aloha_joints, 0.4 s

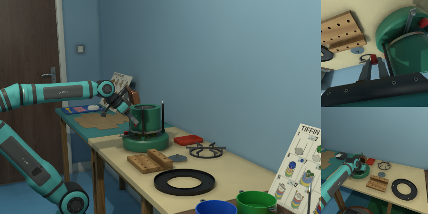R joints 16 -42 133 -6 49 9, 370 -109 179, 60 -26 -76, 39 92 0, 19. Camera -799 -1504 614, 68 71 -20, 72 -70 -2
[0.282, -0.734, 2.320, -0.111, 0.856, 0.164, 0.17]

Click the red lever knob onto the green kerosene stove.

[-0.068, -0.740, 2.319, -0.368, 0.946, 0.590, 0.00]
